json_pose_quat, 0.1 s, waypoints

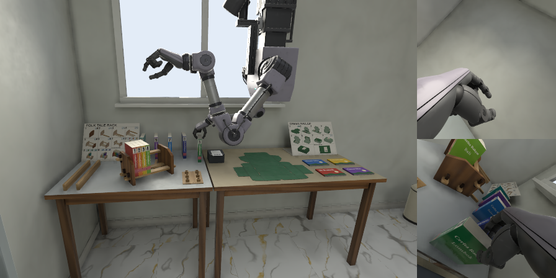R 356 -445 965, 3 -28 -96, 100 1 3, 35, tips 15 22 124, 23 72 125, 5 72 125, -11 40 66, -27 38 59. L 578 315 1442, 78 11 -62, -63 11 -77, 12, tips 15 -27 124, 22 -65 125, 5 -43 74, -11 -40 66, -27 -38 59. Base. Camera 404 1221 1438, -7 -96 -28, -100 6 2
{"right": {"position": [0.356, -0.445, 0.965], "rotation": [0.111, 0.697, 0.703, -0.089], "gripper": 0.035, "thumb": [0.015, 0.022, 0.124], "index": [0.023, 0.072, 0.125], "middle": [0.005, 0.072, 0.125], "ring": [-0.011, 0.040, 0.066], "little": [-0.027, 0.038, 0.059]}, "left": {"position": [0.578, 0.315, 1.442], "rotation": [0.358, -0.617, 0.654, -0.252], "gripper": 0.012, "thumb": [0.015, -0.027, 0.124], "index": [0.022, -0.065, 0.125], "middle": [0.005, -0.043, 0.074], "ring": [-0.011, -0.040, 0.066], "little": [-0.027, -0.038, 0.059]}, "base": [0.000, 0.000, 0.000]}

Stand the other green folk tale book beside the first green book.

{"right": {"position": [0.356, -0.445, 0.966], "rotation": [0.111, 0.695, 0.705, -0.086], "gripper": 0.034, "index": [0.023, 0.070, 0.125], "middle": [0.005, 0.070, 0.125], "ring": [-0.012, 0.040, 0.065]}, "left": {"rotation": [0.359, -0.618, 0.655, -0.247], "gripper": 0.013, "index": [0.022, -0.065, 0.126], "middle": [0.005, -0.043, 0.073], "ring": [-0.011, -0.040, 0.065], "little": [-0.027, -0.037, 0.059]}}
